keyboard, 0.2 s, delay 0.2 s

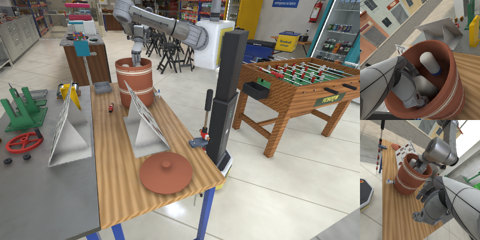R -277 292 1641, 0 100 0, -30 0 -95, 36, tips 14 25 134, 25 77 136, 6 77 136, -11 43 71. L -307 392 1341, 0 100 0, 3 0 100, 38, tips 13 -14 134, 17 -88 136, 7 -47 80, -11 -43 71. Base. Camera 1481, 2 54 84, 100 -4 0

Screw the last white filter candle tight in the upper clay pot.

L> s1 q23 x1
